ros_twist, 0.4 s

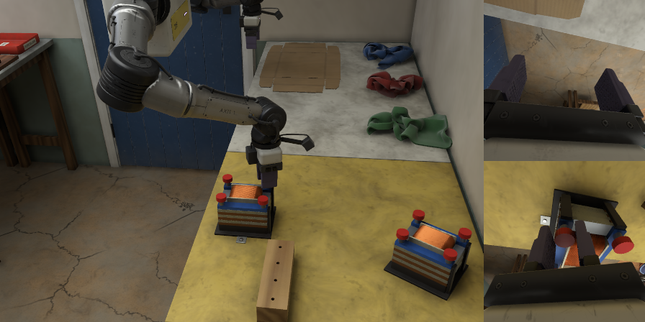R 389 -452 108, 0 0 -100, 34 -94 0, 30. L 263 365 179, 0 0 -100, 0 -100 0, 94. Base. Camera 488 -1437 793, -13 83 -54, 99 13 -4

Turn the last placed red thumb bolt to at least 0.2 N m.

right_twist: {linear: {x: 0.000, y: 0.000, z: 0.000}, angular: {x: 0.00, y: 0.00, z: 0.00}}
right_gripper: {position: 0.000}
left_twist: {linear: {x: 0.000, y: 0.000, z: 0.000}, angular: {x: 0.00, y: 0.00, z: 0.00}}
left_gripper: {position: 0.094}
cmd_vel: {linear: {x: 0.000, y: 0.000}, angular: {z: 0.000}}
